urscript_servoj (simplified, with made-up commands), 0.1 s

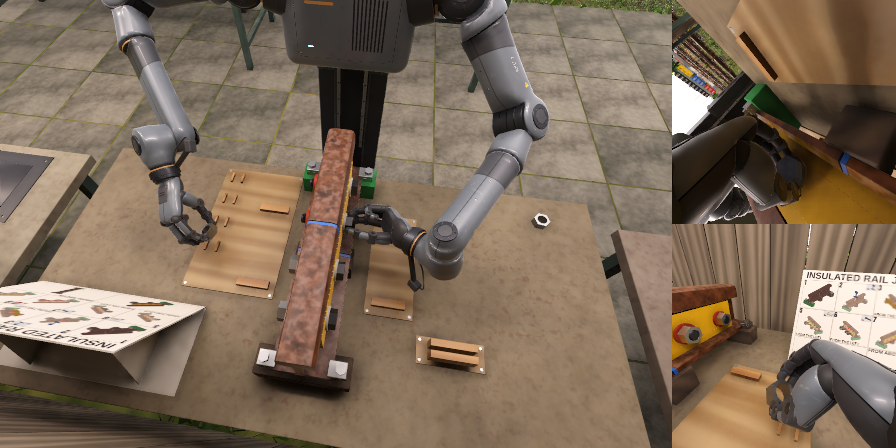R joints -7 83 -33 119 35 -10 74, 488 -279 97, 9 55 -83, 100 -5 7, 30, tips 17 24 123, 26 70 124, 6 70 124, -14 43 56. L joints 25 44 -35 89 126 -92 157, 431 64 113, 0 -100 0, 92 0 40, 35, tips 17 -18 124, 26 -69 125, 6 -69 124, -13 -40 67. Torso joints 696. Base. Camera 840 87 795, -51 -8 -86, -15 99 0
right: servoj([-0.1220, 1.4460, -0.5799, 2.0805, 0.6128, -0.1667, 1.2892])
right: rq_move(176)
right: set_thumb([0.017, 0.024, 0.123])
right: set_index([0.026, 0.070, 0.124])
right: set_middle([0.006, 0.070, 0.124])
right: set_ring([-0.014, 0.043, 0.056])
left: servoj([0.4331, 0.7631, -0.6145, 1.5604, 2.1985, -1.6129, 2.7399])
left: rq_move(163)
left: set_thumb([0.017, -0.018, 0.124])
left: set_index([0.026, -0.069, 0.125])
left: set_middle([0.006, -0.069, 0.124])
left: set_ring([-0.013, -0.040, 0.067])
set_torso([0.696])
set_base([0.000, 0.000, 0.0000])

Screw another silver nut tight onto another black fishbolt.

right: servoj([0.0041, 1.4433, -0.7587, 2.0320, 0.7451, 0.1284, 1.2802])
right: rq_move(215)
right: set_thumb([0.020, 0.054, 0.112])
right: set_index([0.025, 0.053, 0.119])
right: set_middle([0.006, 0.054, 0.118])
right: set_ring([-0.013, 0.043, 0.056])
left: rq_move(167)
left: set_thumb([0.017, -0.018, 0.123])
left: set_index([0.026, -0.071, 0.125])
left: set_middle([0.006, -0.067, 0.124])
